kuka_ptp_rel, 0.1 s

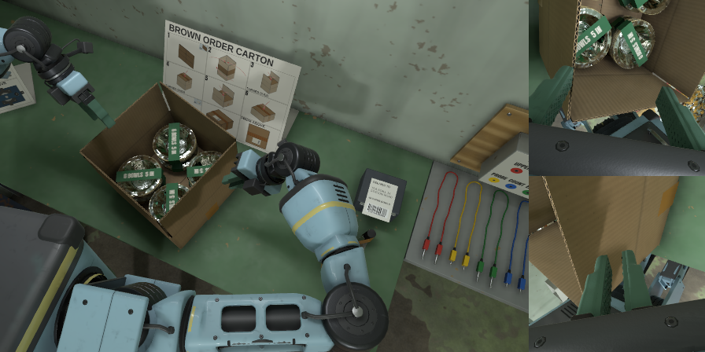R joints 114 85 -114 114 -49 64 22, 346 -314 246, -3 70 -71, -13 -71 -69, 12. L joints 107 26 -89 94 -61 74 37, 419 6 320, -23 -44 -87, -41 -76 50, 82. Torso joints 504. Base. Camera 23 -460 1054, 40 8 -91, 19 -98 0

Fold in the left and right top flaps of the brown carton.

R: PTP_REL {A1 -1.36, A2 4.05, A3 -0.21, A4 4.30, A5 -0.54, A6 -2.51, A7 2.15}
R: GRIP(1.1)
L: PTP_REL {A1 -0.76, A2 -0.28, A3 -0.57, A4 0.59, A5 -1.04, A6 -1.14, A7 0.38}
L: GRIP(110.0)
